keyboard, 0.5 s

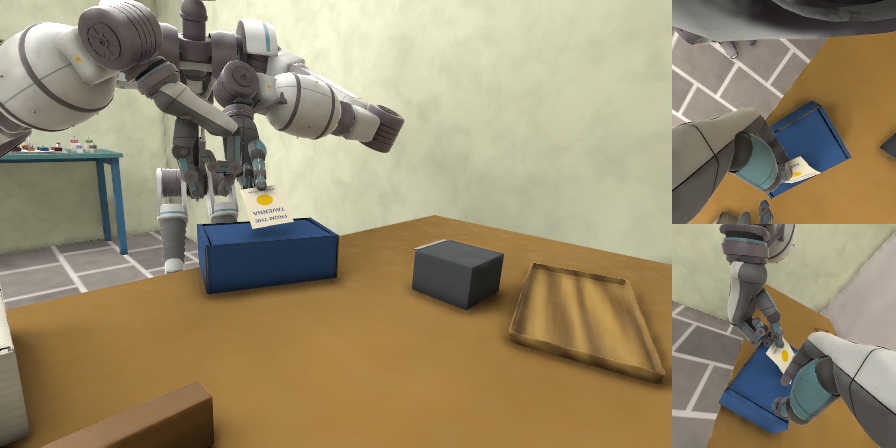R -215 102 661, 0 100 -1, 91 1 42, 11, tips 21 36 153, 23 81 155, 9 54 93. L -147 116 751, 36 43 -83, 21 -90 -37, 0, tips 22 -50 152, 25 -66 154, 9 -56 78. Base. Camera 276, 1 24 97, 100 -4 0

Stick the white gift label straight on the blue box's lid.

R> d60 f18 w11 x1 L> a1 f27 w4 i3 q1 j9
